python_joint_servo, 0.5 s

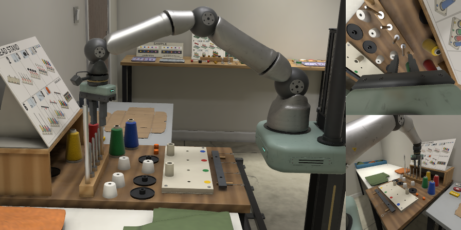R joints -5 52 20 60 -17 70 -36, 685 174 964, 0 0 -100, 87 -50 0, 26. Torso joints 519. Camera 442 1478 1353, 1 -96 -27, -100 -1 2
arm.servo_j([-0.088, 0.910, 0.356, 1.050, -0.294, 1.225, -0.634])
arm.gripper.move(0.026)
torso.move(0.519)

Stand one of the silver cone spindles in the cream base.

arm.servo_j([-0.090, 0.949, 0.346, 1.079, -0.302, 1.158, -0.627])
